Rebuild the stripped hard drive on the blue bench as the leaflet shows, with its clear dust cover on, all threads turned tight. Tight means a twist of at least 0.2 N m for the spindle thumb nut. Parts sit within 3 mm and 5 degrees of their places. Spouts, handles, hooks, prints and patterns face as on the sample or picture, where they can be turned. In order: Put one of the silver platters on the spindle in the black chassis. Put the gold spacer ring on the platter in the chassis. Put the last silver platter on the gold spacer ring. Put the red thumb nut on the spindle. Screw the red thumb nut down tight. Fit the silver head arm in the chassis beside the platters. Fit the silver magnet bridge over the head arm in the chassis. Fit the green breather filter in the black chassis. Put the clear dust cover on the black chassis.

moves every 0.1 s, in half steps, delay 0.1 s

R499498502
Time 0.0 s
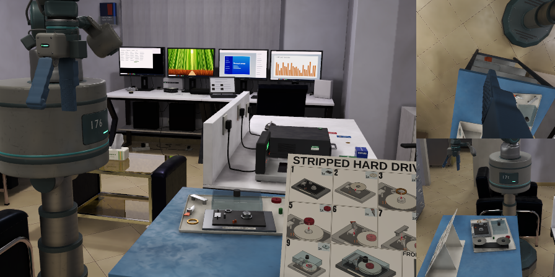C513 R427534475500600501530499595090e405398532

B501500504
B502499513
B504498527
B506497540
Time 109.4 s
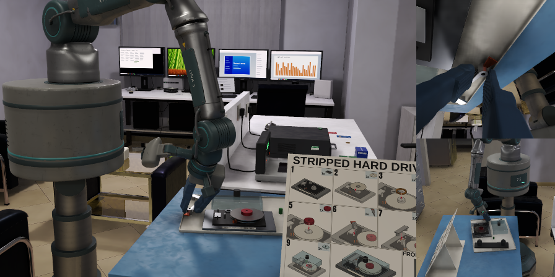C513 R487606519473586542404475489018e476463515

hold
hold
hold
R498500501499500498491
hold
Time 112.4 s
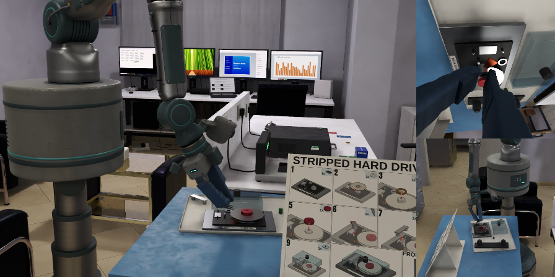C513 R515595500549587506533475591012e466447512

R503508497499512499500
R500504500
R499500501
hold
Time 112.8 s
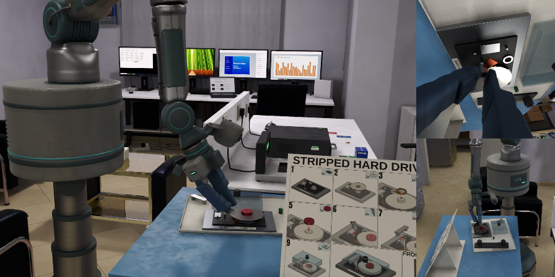C513 R516597499550587501541475588012e468449513

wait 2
R500502500501500499500
R503506500503500497500
R501506501503500497500
R499504501
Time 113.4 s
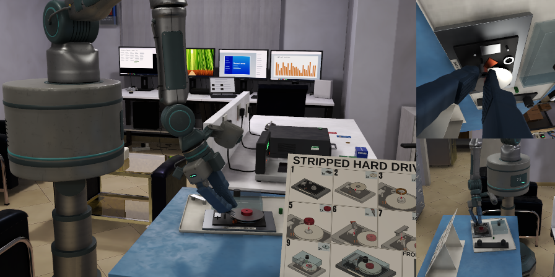C513 R517599499551586502541473587012e468450512

R497502500
R497504500
R499502501
hold
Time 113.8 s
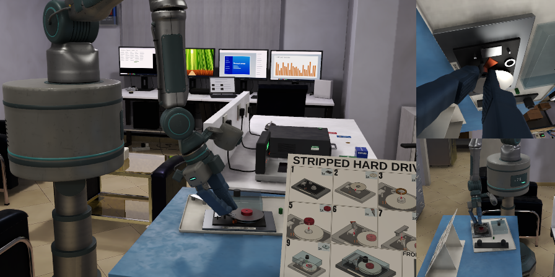C513 R517600499551586503541473587012e469452511

hold
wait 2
R497502500
R497506500
R499508501
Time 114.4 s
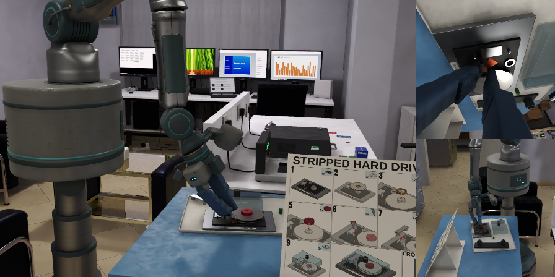C513 R517600499551586503541473587012e469452511

R499508501
hold
hold
hold
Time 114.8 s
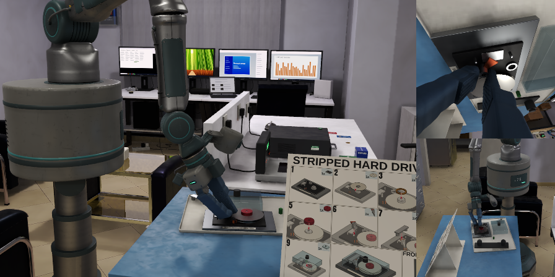C513 R517602499551586503541473587012e469454511

R499498501
R499496501500500500510
R497496503500500500506
hold
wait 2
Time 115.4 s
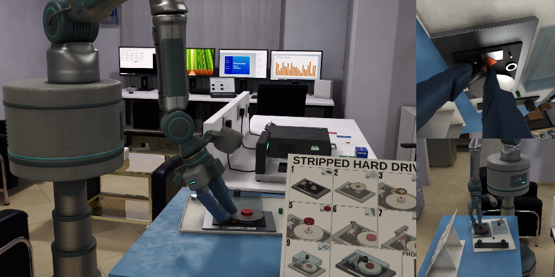C513 R517602499551586503541473587020e469454511

R499494501
R499488501
R499474501
R497464503
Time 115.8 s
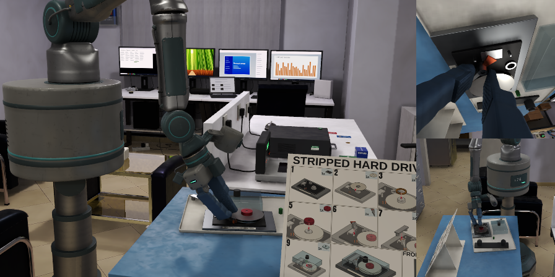C513 R517601499551586503541473587018e469453511

R497472503
hold
hold
hold
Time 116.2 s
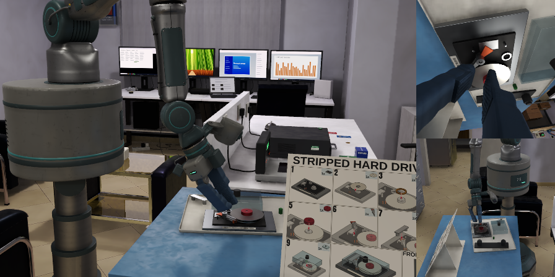C513 R517596499551586503541473587018e468449513

R489488515504502504506
R481478534512504511500
R470480561521504519500
R462492583527506526500
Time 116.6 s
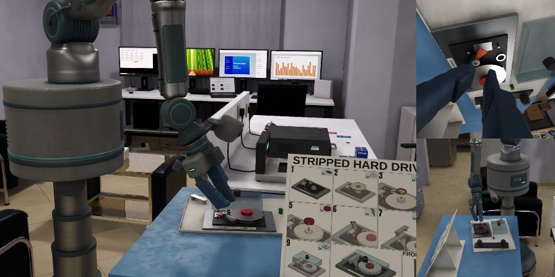C513 R514594504547588507544470584024e468444515

R455502596531508532500
R453510599533508533500
R453522601532508534500
R454532594530508532500
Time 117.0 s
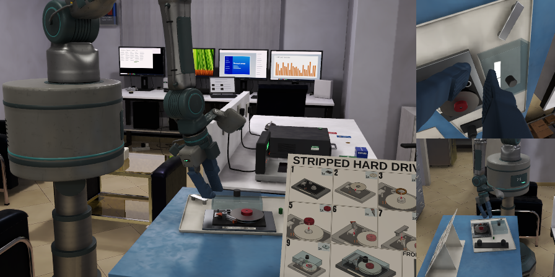C513 R507595522530593523555464575024e471443520

R464532574523506526500
R476522547515504517500
R486510525508502509500
hold
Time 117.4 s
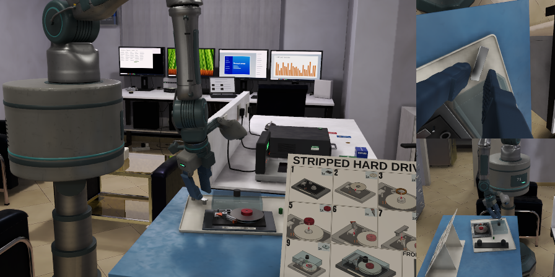C513 R499601537513592538565464566024e477449523

hold
hold
R499506502501502498496
R500514503
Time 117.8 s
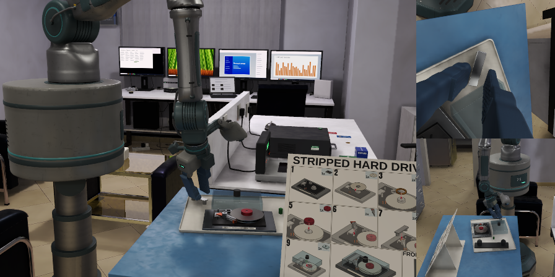C513 R499601538512591539566463566024e477449523

R499518502498502499500
R500514500
R499510502
R497506500
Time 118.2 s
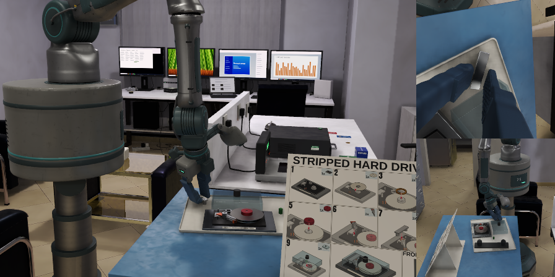C513 R499605538513591539567463565020e478453522

R496502499
R496502499
hold
hold
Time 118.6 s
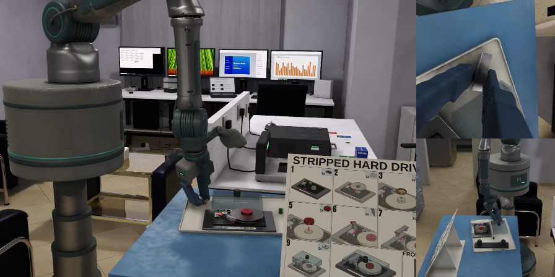C513 R499607538513591539567463565020e478454522

hold
R497498500500500500490
hold
hold
hold
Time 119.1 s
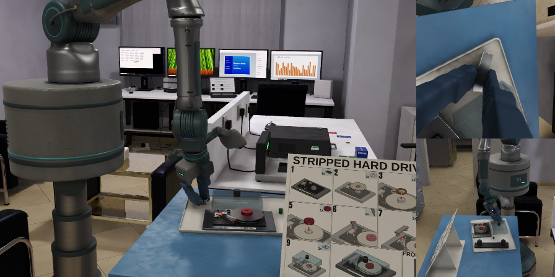C513 R499607538513591539567463565015e478454522

hold
R499498502500500500494
hold
R499496502500500500504
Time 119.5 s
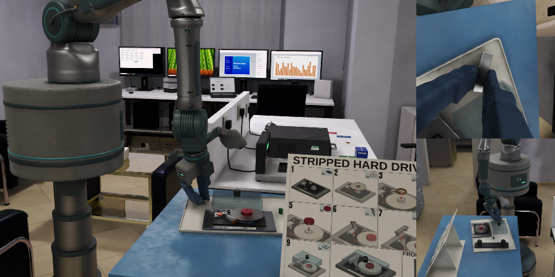C513 R499607538513591539567463565014e478455521

hold
hold
R496498502
hold
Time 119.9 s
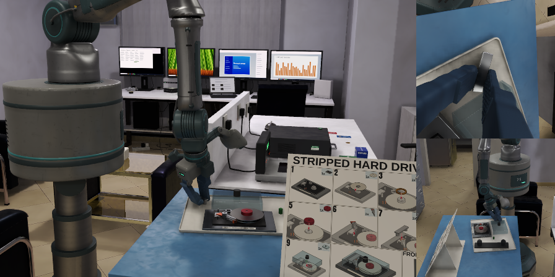C513 R499607538513591539567463565014e478454522

hold
hold
R497476500500498500500
R500454497500492500500
R504446491501476498500
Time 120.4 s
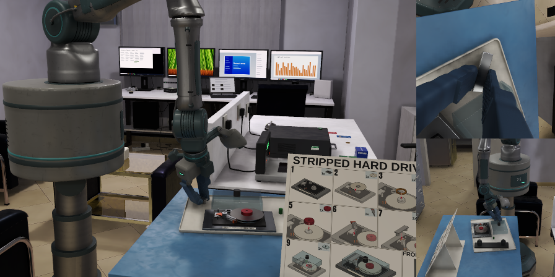C513 R499605538513591539567463565014e478453522

R507452485501458498500
R509470478500442500500
R508488473499432501500
R507498470498426501500
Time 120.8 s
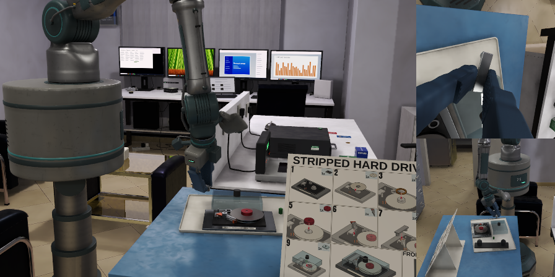C513 R501596534502591541545462581014e476447524

R507498467498426501500
R505498468500426500500
R503498469500428500500
R505496467498428500500
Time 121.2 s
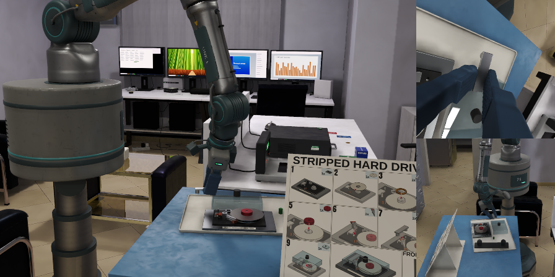C513 R502596527480591536495463593014e481452527

R506498466498426500500
R504498466498426500500
R503498465498428499500
R503496463497428501500
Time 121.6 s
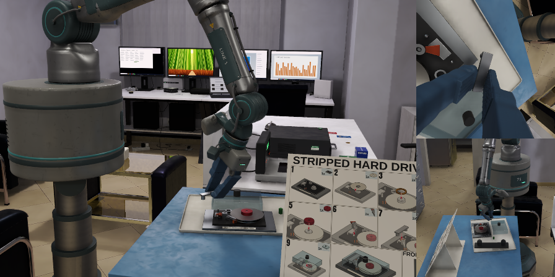C513 R504596520465591520447463576014e484455531

R505496462499428502500
R505498462499428501500
R504498461499430498500
R503500467499440498500
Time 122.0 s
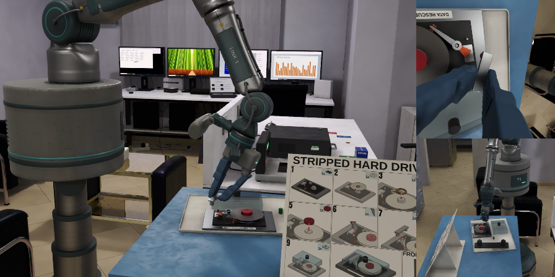C513 R505596511459591499415463538014e487456534

R502504475497454499500
R502510487498474501500
R499510496498490500500
hold
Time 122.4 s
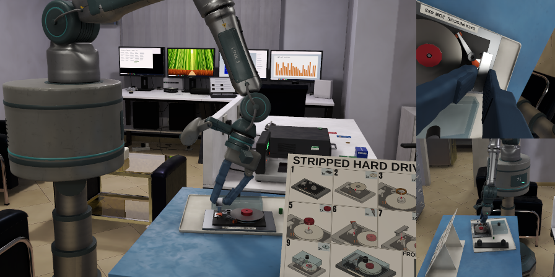C513 R506598505463592485407463507014e488456536

hold
hold
hold
R494500501500500502500
